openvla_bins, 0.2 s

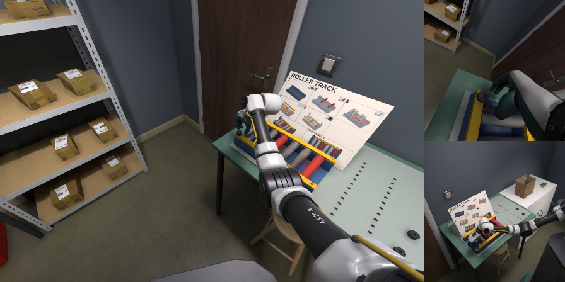R 146 -55 841, 1 71 70, -45 -63 64, 32, tips 15 23 125, 24 70 126, 6 70 125, -10 41 66, -22 39 59. Base. Camera 653, 0 -71 -71

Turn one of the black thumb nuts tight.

106 135 121 128 128 128 87 128 128 128 128 128 128 128 128 128 128 128 128 128 128 128 128 128 128
